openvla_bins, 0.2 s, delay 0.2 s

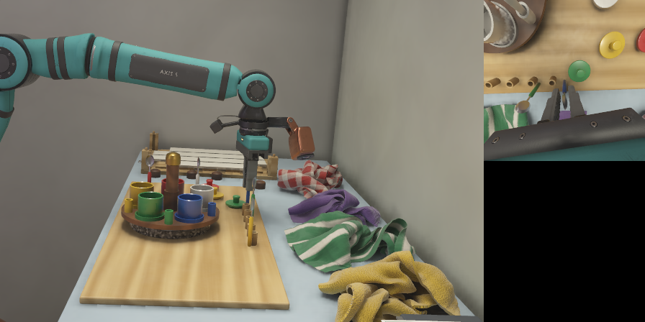R 17 54 1355, -7 97 22, -26 -23 94, 17. Camera 428, 7 -97 -22

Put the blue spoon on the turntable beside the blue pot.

128 128 128 128 128 128 39
